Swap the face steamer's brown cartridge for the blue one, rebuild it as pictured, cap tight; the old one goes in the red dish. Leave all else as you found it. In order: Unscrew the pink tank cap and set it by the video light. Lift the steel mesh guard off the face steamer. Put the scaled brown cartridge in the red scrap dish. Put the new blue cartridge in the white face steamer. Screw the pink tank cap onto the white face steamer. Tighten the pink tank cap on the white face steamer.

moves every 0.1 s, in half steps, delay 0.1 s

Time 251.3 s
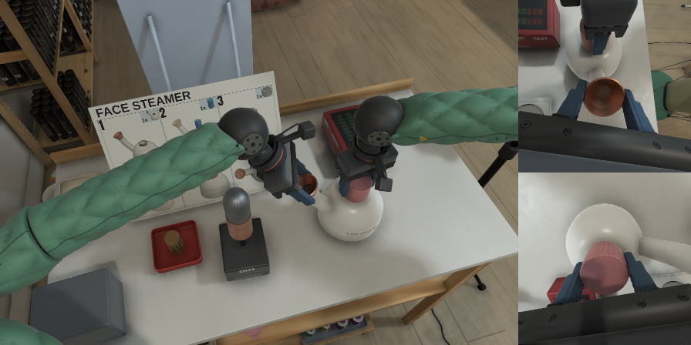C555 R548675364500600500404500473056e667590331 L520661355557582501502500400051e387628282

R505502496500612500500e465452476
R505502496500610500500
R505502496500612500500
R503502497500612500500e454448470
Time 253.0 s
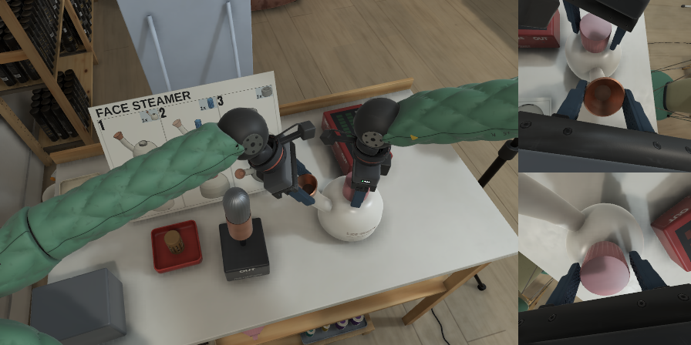C555 R548676364500600500519500598070e647561310 L520661355558582501502500400051e387628282

R503498497500440500500
R504498498500416500500
R504498498500400500500
R502498499500394500500e534562551
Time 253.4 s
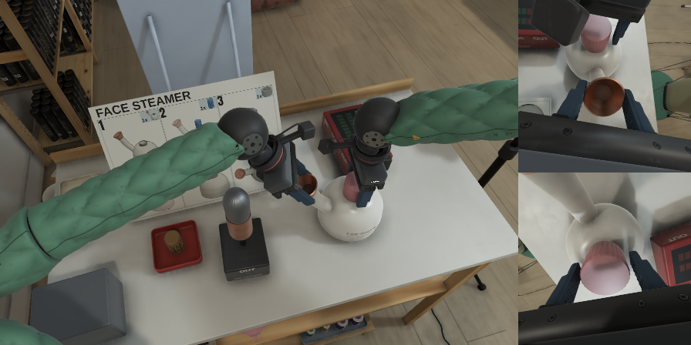C555 R548676364500600500480500598070e652566315 L520661355558582501502500400051e387628282

R501498497500394500500
R501498497500392500500
R501498497500396500500
R501498497500394500500e521560541
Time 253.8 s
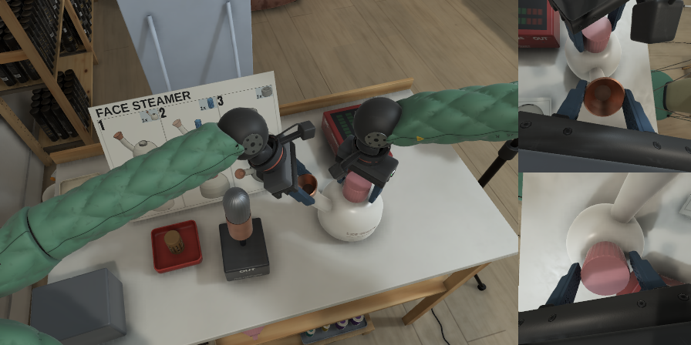C555 R548676364500600500412500547070e662581326 L520661355558582501502500400051e387628281

R503498497500396500500
R504498498498392501500e516558536
R502498499498394501500
R501498497501392502500
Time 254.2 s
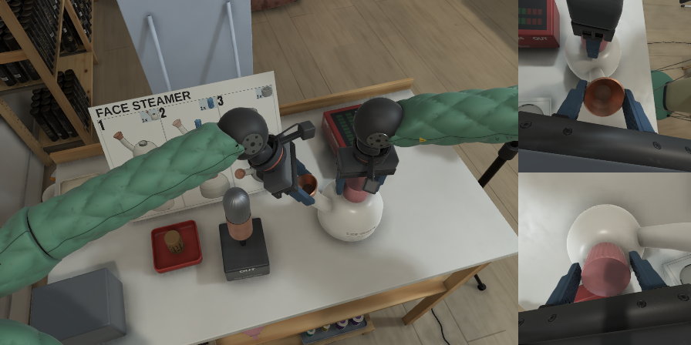C555 R548676364500600500404500471070e667592332 L520661355558582501502500400051e387628281

R501498497501396502500e511556530
R502498499500394500500
R502498499500394500500e503550527
R504498498500392500500
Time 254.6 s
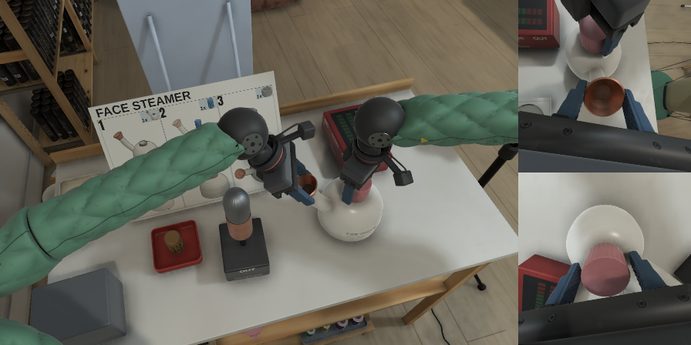C555 R548676364500600500452500413070e670602336 L520661355558582501502500400051e387628281

R503498497500394500500e502548523
R501498497500394500500
R501498497500396500500e499546522
R502498499500414500500
